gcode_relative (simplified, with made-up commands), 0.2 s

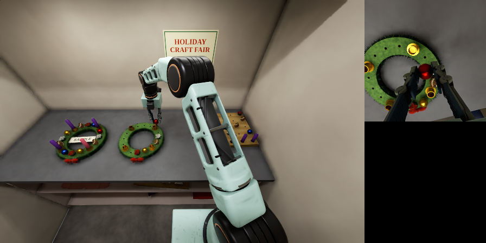R 575 291 147, 0 1 -100, -7 -100 -1, 30. Base. Camera 1 134 727, 70 0 -72, -1 -100 0

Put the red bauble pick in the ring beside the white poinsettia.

G91 G1 X1.0 Y1.1 Z-22.1 A0.0 B0.0 C0.0 S23.6
